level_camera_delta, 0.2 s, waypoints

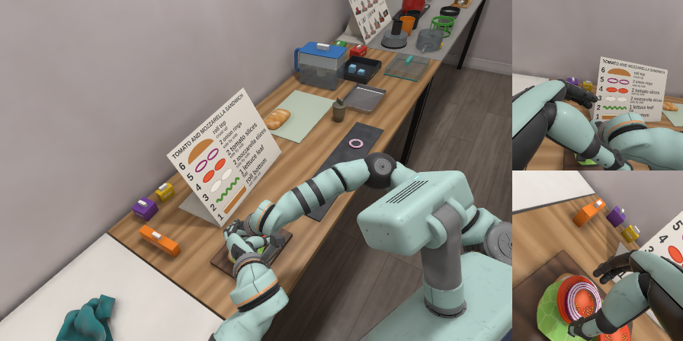R -116 813 543, -1 100 1, -82 -2 57, 63, tips 13 1 104, 20 77 105, 5 77 105. L -52 578 420, 41 49 77, 89 -6 -45, 81, tips 13 10 103, 18 -89 104, 3 -89 105. Base. Camera 887, -6 69 72, 100 9 0

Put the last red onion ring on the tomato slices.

R520460520500500500504t500498500i500503500m500503500 L500500500500500500500 B500499500
